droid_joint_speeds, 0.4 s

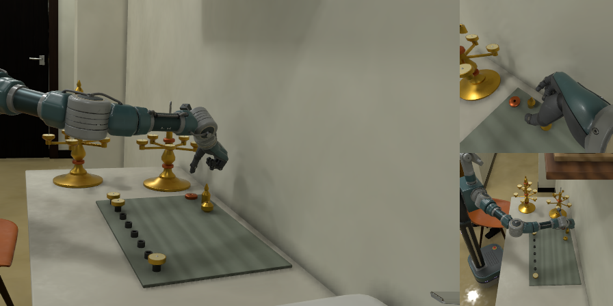R joints 61 77 -63 64 117 -49 -3, 582 -513 133, 13 48 -87, 97 -24 1, 40, tips 15 9 125, 15 84 126, 6 44 74, -10 41 66, -22 39 60. Torso joints 630. Base. Camera -601 -1403 495, 81 55 -20, 57 -82 7

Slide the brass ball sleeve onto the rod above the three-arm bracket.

[-0.38, -0.02, 0.09, -0.41, 0.46, 0.08, -0.54, 0.59, 0.000, 0.000, 0.000, 0.000, 0.000, 0.000, 0.000, 0.000, 0.000, 0.000, 0.000, 0.000, 0.000, 0.000, 0.000, 0.000, 0.000, 0.000, 0.000]
